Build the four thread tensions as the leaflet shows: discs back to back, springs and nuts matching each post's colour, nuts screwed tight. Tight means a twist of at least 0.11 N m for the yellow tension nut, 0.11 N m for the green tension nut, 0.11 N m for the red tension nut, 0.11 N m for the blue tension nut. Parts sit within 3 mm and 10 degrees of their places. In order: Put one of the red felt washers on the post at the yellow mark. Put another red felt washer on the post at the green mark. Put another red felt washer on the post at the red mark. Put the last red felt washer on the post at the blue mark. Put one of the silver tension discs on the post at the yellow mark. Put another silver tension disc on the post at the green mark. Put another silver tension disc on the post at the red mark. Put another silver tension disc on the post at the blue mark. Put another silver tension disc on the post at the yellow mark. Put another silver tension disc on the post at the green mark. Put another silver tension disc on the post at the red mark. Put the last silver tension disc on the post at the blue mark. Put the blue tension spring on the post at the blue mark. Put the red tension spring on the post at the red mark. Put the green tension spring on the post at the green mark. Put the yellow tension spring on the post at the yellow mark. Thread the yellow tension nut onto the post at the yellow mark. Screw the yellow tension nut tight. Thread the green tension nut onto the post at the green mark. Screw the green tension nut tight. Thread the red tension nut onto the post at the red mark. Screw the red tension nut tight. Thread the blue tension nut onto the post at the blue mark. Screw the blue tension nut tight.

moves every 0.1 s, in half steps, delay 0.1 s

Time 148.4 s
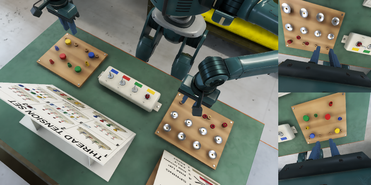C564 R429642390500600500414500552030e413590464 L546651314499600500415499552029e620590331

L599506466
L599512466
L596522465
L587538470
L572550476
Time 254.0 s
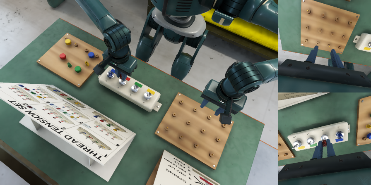C564 R483654344500600500414500552014e438585403 L560647309500600500414500552042e630597336

R500508500
hold
hold
hold
R500514500
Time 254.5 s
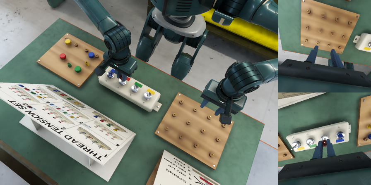C564 R483656344500600500414500552014e438586403 L560647309500600500414500552042e630597336

R500526500
R500532500
R500528500
R500518500497500500500
hold
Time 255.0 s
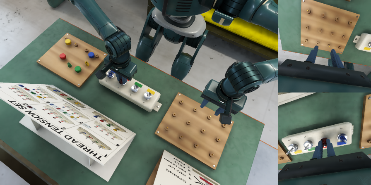C564 R483662344500600500414500552014e438589402 L560647309500600500414500552042e630597336

R500502500500500500500
hold
R500500500500500500514
hold
hold
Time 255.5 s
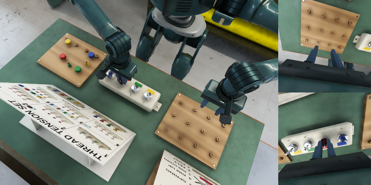C564 R483662344500600500414500552020e438589402 L560647309500600500414500552042e630597336

hold
R500496500
R499476498
R496454501
R468450511
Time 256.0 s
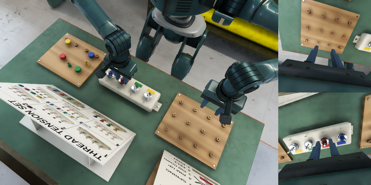C564 R482657344500600499414500552028e438587403 L560647309500600500414500552042e630597336

R436460525e465478544
R412478533e452486559
R403492538
R399500538
R399500538
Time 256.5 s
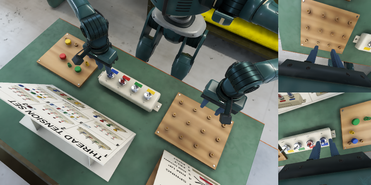C564 R461652352500600499414501552028e425585418 L560647309500600500414500552042e630596336

R399502538503500500500
R399504538e467508562
R399508538e471510562
R402514539e474514559
R408530537
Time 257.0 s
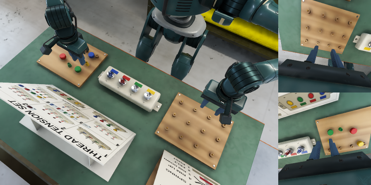C564 R434653362500600500414501552028e417588435 L560647309500600500414500552042e630597336

R418542531
R447548522
R473544510
R491526504
hold
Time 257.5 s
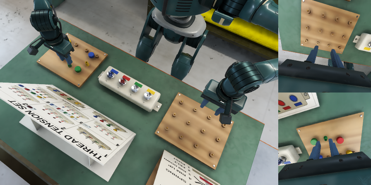C564 R422663367500600500414500552028e414594440 L560647309500600500414500552042e630597336

R500500500
hold
R500504500
R501518502
R501536504
R501542504
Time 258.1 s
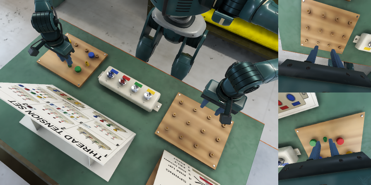C564 R422666367500600500414500552028e413596440 L560647309500600500414500552042e630597336

R500540503
R500522500
R500508500
hold
R500500500500500500480
hold
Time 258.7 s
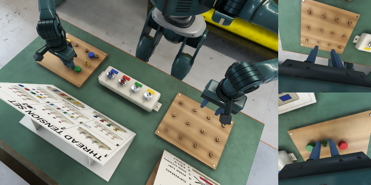C564 R422673367500600500414500552028e413598440 L560647309500600500414500552042e630597336

hold
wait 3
R500500500500500500494
hold
hold
R500474500e502480503
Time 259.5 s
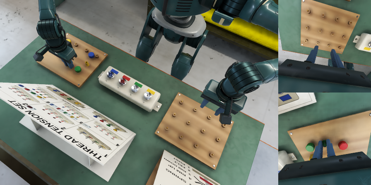C564 R422673367500600500414500552014e413598440 L560647309500600500414500552042e630597336

R505446496e504472505
R520422490e508464497
R541416482e512462486
R567428470
R587452462
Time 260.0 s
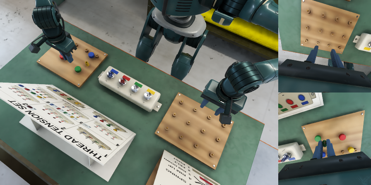C564 R430655364500600500415500552014e416589437 L560647309500600500414500552042e630596336

R598476457
R602492456
R605500456
R604500455e543486430
R602498456e548486431
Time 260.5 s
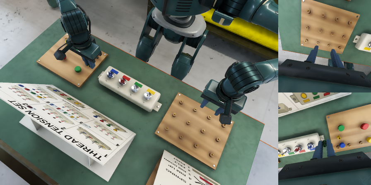C564 R457652353500600501414500552014e424585419 L560647309500600500414500552042e630596336

R602498456e554488432
R604500455
R602500453
R600500457
R593502460497500500500
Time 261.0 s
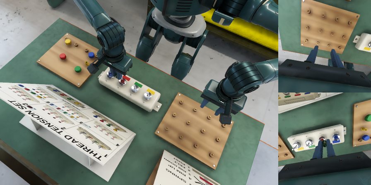C564 R484652341500600501415499552014e441584401 L560647309500600500414500552042e630597336

R574506469
R553510478
R526508488
hold
hold
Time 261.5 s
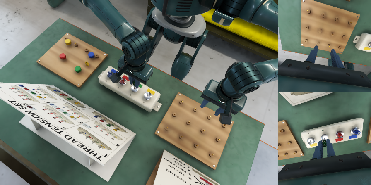C564 R496653336500600500415500552014e449586394 L560647309500600500414500552042e630597336

hold
hold
R501506502
R501510502
R501512502
R500510500
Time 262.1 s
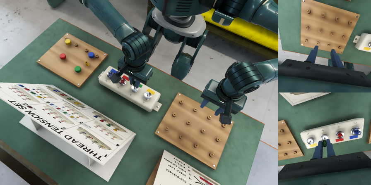C564 R496654336500600500414500552014e449587394 L560647309500600500414500552042e630597336

R500508500
hold
hold
hold
R500514500
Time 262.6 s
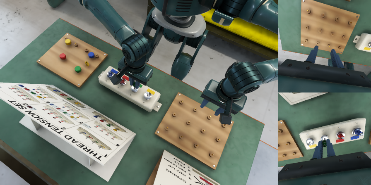C564 R496656336500600500414500552014e449587394 L560647309500600500414500552042e630597336

R500526500
R500532500e504510495
R500528500
R500516500
hold
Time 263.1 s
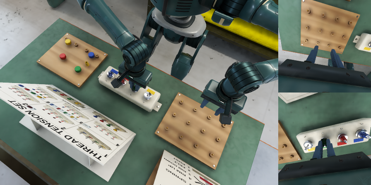C564 R496662336500600500414500552014e449590393 L560647309500600500414500552042e630597336

hold
R500500500500500500514
hold
hold
hold
R500496500
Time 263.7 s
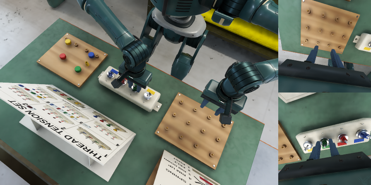C564 R496662336500600500414500552028e449590393 L560647309500600500414500552042e630597336

R500476500
R496454501
R472450516
R444460535
R422476546
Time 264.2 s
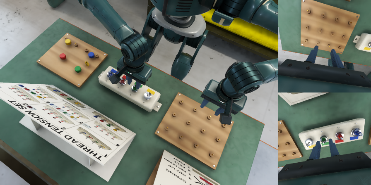C564 R492654339500600499414500552028e444585398 L560647309500600500414500552042e630597336

R412492553e432488563
R408500557e433490570
R409500556
R408500557
R409502556
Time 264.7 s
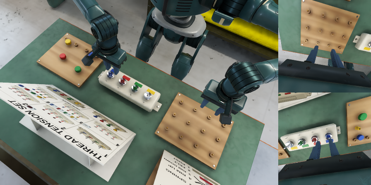C564 R469652353500600499414501552028e426584417 L560647309500600500414500552042e630597336

R409506556
R409514556e459512576
R417530550e468516567
R431544542
R454550529
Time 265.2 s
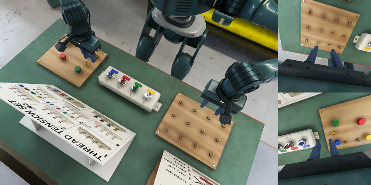C564 R448655365500600499414501552028e417587433 L560647309500600500414500552042e630596336

R478544514
R494528505
hold
R500500500
hold
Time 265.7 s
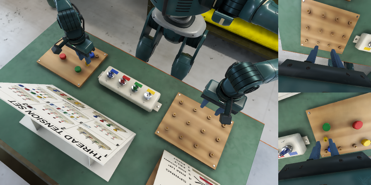C564 R441664369500600499414500552028e415591438 L560647309500600500414500552042e630597336

R500502500
R500518503
R500534507
R499542506
R500538503
R500522500
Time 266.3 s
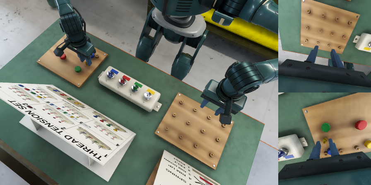C564 R441671370500600499414500552028e414595437 L560647309500600500414500552042e630597336

R500508500
hold
R500500500502500499480
hold
R500500500500500500500
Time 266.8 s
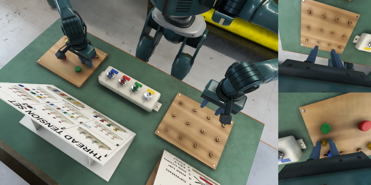C564 R441672370500600500415500552024e414595437 L560647309500600500414500552042e630597336

hold
hold
hold
R502474499
R505446496e505470504
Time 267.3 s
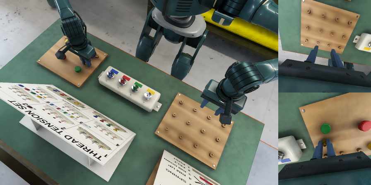C564 R441672370500600500415500552014e414595437 L560647309500600500414500552042e630597336

R519422488
R538416477
R561430462
R577452450
R590476443
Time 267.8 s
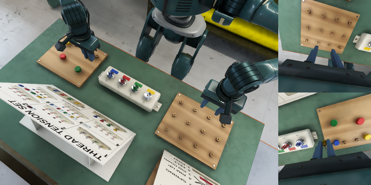C564 R451654364500600500415500552014e417587433 L560647309500600500414500552042e630597336

R593490440e550482417
R594498442
R594500442
R596500441
R593500440
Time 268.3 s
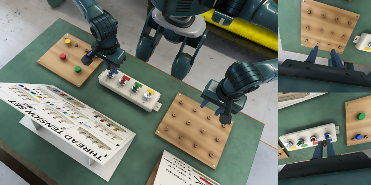C564 R478652347500600501414500552014e434584407 L560647309500600500414500552042e630597336

R594500442e575500434
R594500442
R591500442
R585502446
R570506457
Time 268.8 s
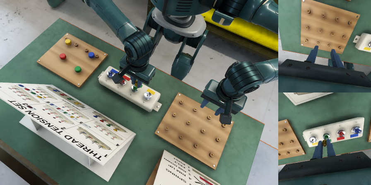C564 R502652332500600501415500552014e456586391 L560647309500600500414500552042e630596336

R548510471
R522508486
R505504494
hold
hold
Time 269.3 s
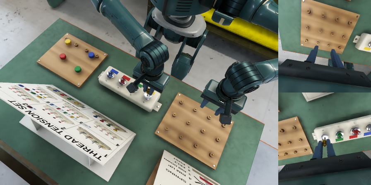C564 R509653328500600500414500552014e463588387 L560647309500600500414500552042e630596336

R498504501
R500508503
R500512503
R500512500
hold
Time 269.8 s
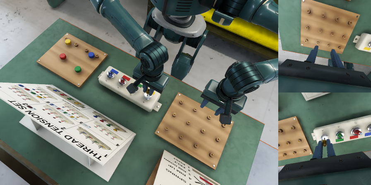C564 R509655329500600500414500552014e462589387 L560647309500600500414500552042e630596336

R500502500
hold
hold
R500514500
R500528500
R500534500
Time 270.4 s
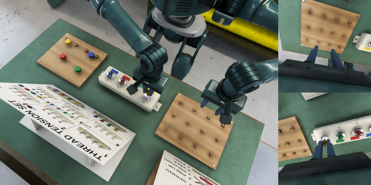C564 R509658329500600500414500552014e462591387 L560647309500600500414500552042e630596336

R500528500
R500516500
hold
hold
hold
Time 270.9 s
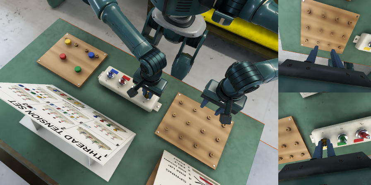C564 R509662329500600500414500552014e462593386 L560647309500600500414500552042e630596336

R500502500500500500514
hold
hold
hold
R500486500500500500510
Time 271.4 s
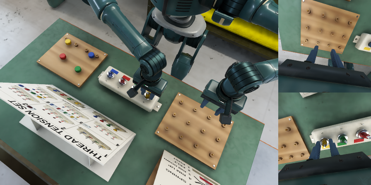C564 R509662329500600500414500552028e462593386 L560647309500600500414500552042e630596336

R498460501
R481448514500508500500
R450460537500522500500e448458534
R425478556500534500500e424460549
R414490565500538500500e414470559
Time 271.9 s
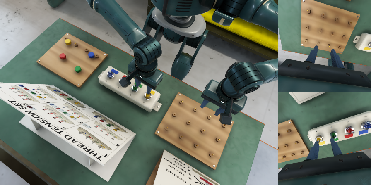C564 R499653336500600500423500563038e452585393 L560647309500600500414500552042e630597336

R413498568500536500500e418476564
R410500570502536499500e421478572
R410500570502538499500
R410502570503538500500
R410500570501538502500
